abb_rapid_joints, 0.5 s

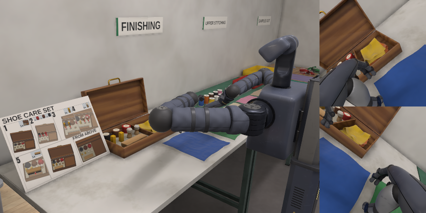R joints 96 51 -102 137 -132 74 -90, 440 -122 82, 2 9 -100, 100 10 3, 51, tips 15 14 124, 23 80 125, 6 80 125, -10 40 66, -22 39 60. L joints 91 49 -93 127 52 -74 80, 491 116 99, 3 -8 -100, -99 11 -4, 50, tips 15 -14 124, 24 -80 125, 6 -79 125, -10 -40 66, -21 -39 60. Torso joints 597. Base. Camera -308 1199 680, 61 -72 -33, -76 -65 3
T_ROB_R: MoveAbsJ [95.8,51.1,-102.2,137.1,-131.8,73.8,-89.7], vmax, fine, tool0;
T_ROB_R: g_MoveTo 50.6;
T_ROB_R: Set_thumb [15.1,14.3,124.4];
T_ROB_R: Set_index [23.3,79.8,125.4];
T_ROB_R: Set_middle [5.9,80.0,125.3];
T_ROB_R: Set_ring [-9.9,39.8,66.5];
T_ROB_R: Set_little [-21.6,39.3,59.9];
T_ROB_L: MoveAbsJ [90.7,48.6,-92.5,127.2,51.9,-73.7,79.7], vmax, fine, tool0;
T_ROB_L: g_MoveTo 50.1;
T_ROB_L: Set_thumb [15.0,-14.3,124.3];
T_ROB_L: Set_index [24.0,-79.6,125.1];
T_ROB_L: Set_middle [6.0,-79.3,125.5];
T_ROB_L: Set_ring [-9.5,-40.4,66.0];
T_ROB_L: Set_little [-21.4,-39.0,59.6];
Set_torso [596.9];
Set_base [0.0,0.0,0.0];

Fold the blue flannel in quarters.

T_ROB_R: MoveAbsJ [88.6,42.0,-105.0,136.3,-141.8,78.1,-80.5], vmax, fine, tool0;
T_ROB_R: g_MoveTo 50.7;
T_ROB_R: Set_thumb [15.2,14.2,124.4];
T_ROB_R: Set_middle [5.9,80.1,125.2];
T_ROB_R: Set_little [-21.4,39.3,60.0];
T_ROB_L: MoveAbsJ [82.0,50.5,-97.4,137.5,37.9,-76.8,89.3], vmax, fine, tool0;
T_ROB_L: Set_thumb [15.0,-14.2,124.3];
T_ROB_L: Set_index [24.0,-79.3,125.1];
T_ROB_L: Set_middle [6.0,-79.3,125.4];
T_ROB_L: Set_ring [-9.6,-40.4,66.1];
T_ROB_L: Set_little [-20.8,-38.8,59.3];
Set_base [-0.1,0.0,0.0];
